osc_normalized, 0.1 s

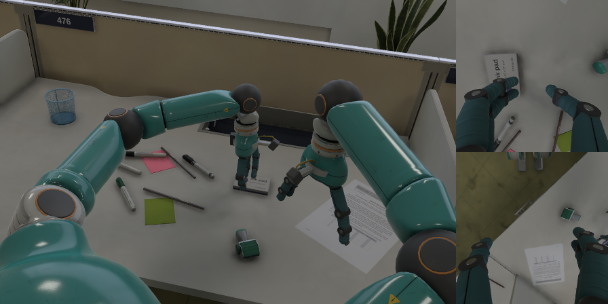R 507 -1 1001, 0 0 -100, 0 100 0, 126, tips 0 -75 146, 12 74 147, -12 74 147. L 634 315 817, 3 -10 -99, -84 -54 2, 44, tips 0 31 145, 12 -30 146, -12 -30 148. Camera -46 -375 1576, 54 61 -57, 78 -63 6

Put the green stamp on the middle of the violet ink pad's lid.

[0.000, 0.000, 0.000, 0.000, 0.000, 0.000, -1.00, 0.000, 0.000, 0.000, 0.000, 0.000, 0.000, 0.000, 0.000, 0.000, -0.044, -0.049, 0.038, 0.012, -0.002, -0.110, 0.29, 0.000, 0.000, 0.000, 0.000, 0.000, 0.000, 0.000, 0.000, 0.000]
